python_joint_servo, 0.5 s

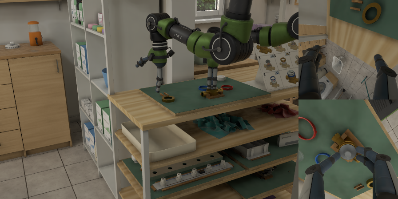R joints -40 22 63 -40 -74 -101, 536 69 930, 1 0 -100, -85 53 -1, 38, tips 0 -28 145, 12 27 146, -12 27 146. L joints 21 3 103 -1 -110 -2, 515 386 1010, 53 19 -83, -78 -26 -56, 126, tips 0 75 145, 12 -74 147, -12 -74 147. Torso joints 814. Base. Camera -697 778 1360, 90 -29 -34, -32 -95 -3
right.servo_j([-0.695, 0.377, 1.105, -0.695, -1.295, -1.756])
right.gripper.move(0.038)
right.move_thumb(0.000, -0.028, 0.145)
right.move_index(0.012, 0.027, 0.146)
right.move_middle(-0.012, 0.027, 0.146)
left.servo_j([0.360, 0.044, 1.789, -0.020, -1.929, -0.038])
left.gripper.move(0.126)
left.move_thumb(0.000, 0.075, 0.145)
left.move_index(0.012, -0.074, 0.147)
left.move_middle(-0.012, -0.074, 0.147)
torso.move(0.814)
base.move(0.000, 0.000, 0.000)

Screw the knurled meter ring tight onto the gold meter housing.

right.servo_j([-0.622, 0.374, 1.180, -0.514, -1.058, -2.263])
right.gripper.move(0.062)
right.move_thumb(0.000, -0.040, 0.145)
right.move_index(0.012, 0.040, 0.146)
right.move_middle(-0.012, 0.040, 0.146)
left.servo_j([0.359, 0.045, 1.787, -0.020, -1.928, -0.037])
